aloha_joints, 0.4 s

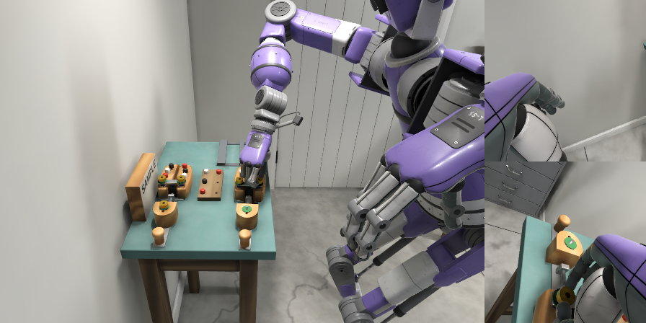R joints 137 38 -132 127 -132 26 -131, 404 -30 52, 0 -1 -100, 44 90 -1, 7, tips 18 30 106, 18 61 108, 7 43 74, -10 40 66. L joints 130 120 -55 129 101 -92 21, 269 441 332, -1 0 -100, -98 -18 1, 96, tips 15 12 123, 21 -106 124, 4 -106 125, -13 -107 122. Torso joints 373. Base. Camera 438 709 573, 1 -85 -52, -100 -1 0
[2.274, 2.094, -0.964, 2.250, 1.766, -1.604, 0.366, 1.00, 0.015, 0.012, 0.123, 0.021, -0.106, 0.124, 0.004, -0.106, 0.125, -0.013, -0.107, 0.122, 2.392, 0.655, -2.310, 2.217, -2.303, 0.454, -2.283, 0.08, 0.018, 0.030, 0.106, 0.018, 0.061, 0.108, 0.007, 0.043, 0.074, -0.010, 0.040, 0.066, 0.373, 0.000, 0.000, 0.000]

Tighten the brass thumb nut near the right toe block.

[2.273, 2.099, -0.975, 2.255, 1.762, -1.596, 0.365, 1.00, 0.015, 0.012, 0.123, 0.021, -0.106, 0.124, 0.004, -0.106, 0.125, -0.013, -0.107, 0.122, 2.114, 0.687, -2.029, 2.346, -2.560, 1.056, -1.721, 0.00, 0.018, 0.041, 0.101, 0.020, 0.050, 0.102, 0.007, 0.043, 0.068, -0.010, 0.040, 0.061, 0.376, 0.000, 0.000, 0.000]
